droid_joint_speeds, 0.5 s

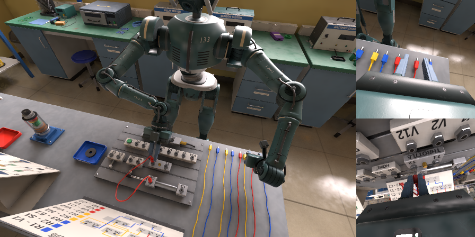R joints 70 23 -91 101 25 -78 86, 551 -46 78, 71 0 -71, 0 100 0, 13. L joints 81 42 -112 55 112 -112 12, 400 380 49, -76 -1 -65, 0 100 -1, 36. Torso joints 385. Base. Camera 860 143 710, -65 -17 -74, -27 96 1

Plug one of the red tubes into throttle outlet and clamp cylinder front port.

[-0.03, 0.00, -0.01, -0.03, -0.04, 0.03, 0.01, 1.00, 0.00, 0.00, 0.00, -0.01, 0.00, 0.00, 0.00, 0.67, 0.000, 0.000, 0.000, 0.000]
